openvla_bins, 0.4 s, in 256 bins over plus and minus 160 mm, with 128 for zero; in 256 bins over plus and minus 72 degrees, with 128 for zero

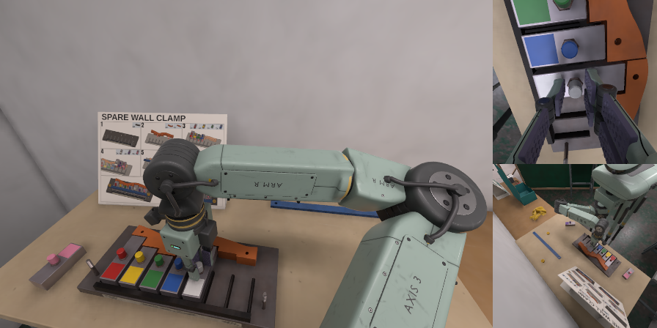R -100 212 430, 0 83 55, 30 -53 80, 24. Base. Camera 481, 0 -84 -54

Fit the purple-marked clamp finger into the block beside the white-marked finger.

128 125 125 128 128 128 52 128 128 128
